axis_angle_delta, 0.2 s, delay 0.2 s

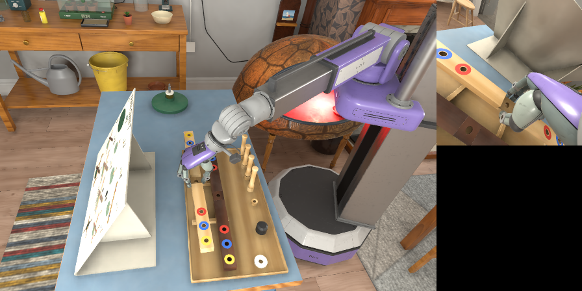R 577 626 72, -6 -3 -100, 91 41 -7, 27, tips 15 26 122, 24 68 123, 6 68 122, -8 29 67, -17 30 58. Camera 427 1177 730, 13 -73 -67, -97 -24 8

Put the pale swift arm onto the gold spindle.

position: 4.9 -8.6 2.8; rotation: 0.01 0.02 1.00 6.7; gripper: 1.2; thumb: 0.2 2.3 -0.9; index: -0.1 -1.3 -0.3; middle: 0.0 -1.1 -0.4; ring: 0.0 0.0 -0.3; little: 0.0 0.1 -0.1
